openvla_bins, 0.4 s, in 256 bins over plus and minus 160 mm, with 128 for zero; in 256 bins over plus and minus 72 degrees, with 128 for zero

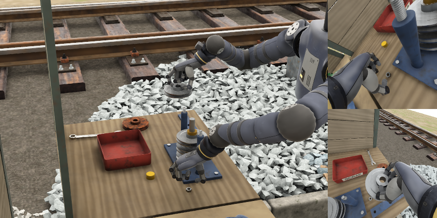R 57 -77 1881, -21 98 4, -86 -21 46, 20, tips 17 24 108, 17 74 109, 6 45 63, -10 43 56, -22 41 51. L 79 242 1594, 1 91 42, 97 10 -24, 29, tips 16 -16 107, 16 -78 107, 6 -43 74, -10 -40 66, -22 -39 59. Base. Camera 929, -1 -91 -42

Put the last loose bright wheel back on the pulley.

129 130 122 128 128 128 16 128 128 128 128 128 128 128 128 128 128 128 128 128 128 128 128 131 129 128 129 128 76 128 126 128 128 130 128 128 128 128 128 128 128 128 128 128 128 128 128
